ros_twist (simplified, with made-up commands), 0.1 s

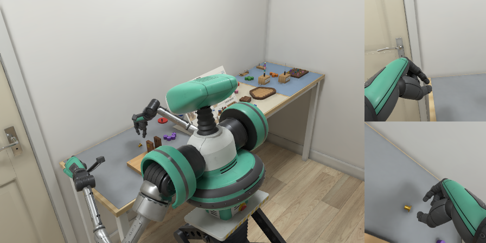R 661 -121 872, 2 2 -100, 100 0 2, 16, tips 15 25 124, 15 69 126, 7 44 74, -10 41 66, -21 39 60. L 571 267 938, 59 -50 -64, -80 -25 -54, 0, tips 16 -38 125, 16 -56 126, 6 -43 74, -10 -40 66, -21 -39 60. Base. Camera -582 706 1773, 64 -58 -50, -70 -71 -6

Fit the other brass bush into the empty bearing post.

right_twist: {linear: {x: -0.005, y: -0.033, z: -0.016}, angular: {x: 0.73, y: -0.07, z: -0.03}}
right_gripper: {position: 0.016}
right_thumb: {thumb_x: 0.000, thumb_y: 0.000, thumb_z: 0.000}
right_index: {index_x: 0.000, index_y: 0.000, index_z: 0.000}
right_middle: {middle_x: 0.000, middle_y: 0.000, middle_z: 0.000}
right_ring: {ring_x: 0.000, ring_y: 0.000, ring_z: 0.000}
right_little: {little_x: 0.000, little_y: 0.000, little_z: 0.000}
left_twist: {linear: {x: 0.000, y: 0.000, z: 0.000}, angular: {x: 0.00, y: 0.00, z: 0.00}}
left_gripper: {position: 0.000}
left_thumb: {thumb_x: 0.000, thumb_y: 0.000, thumb_z: 0.000}
left_index: {index_x: 0.000, index_y: 0.000, index_z: 0.000}
left_middle: {middle_x: 0.000, middle_y: 0.000, middle_z: 0.000}
left_ring: {ring_x: 0.000, ring_y: 0.000, ring_z: 0.000}
left_little: {little_x: 0.000, little_y: 0.000, little_z: 0.000}
cmd_vel: {linear: {x: 0.000, y: 0.000}, angular: {z: 0.00}}
